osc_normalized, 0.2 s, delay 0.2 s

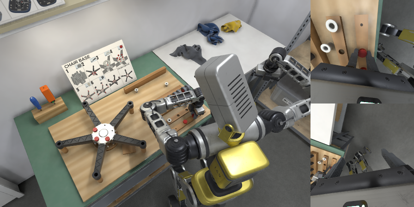R 300 -380 257, 0 0 -100, -57 -82 0, 110. L 340 -33 49, 0 0 -100, -100 -5 0, 25. Base. Camera -231 401 1124, 55 -18 -81, -31 -95 -1

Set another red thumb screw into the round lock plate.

[0.000, 0.000, 0.000, 0.000, 0.000, 0.000, -1.00, -0.001, 0.000, 0.000, -0.002, -0.011, 0.000, 0.64, 0.000, 0.000, 0.000]
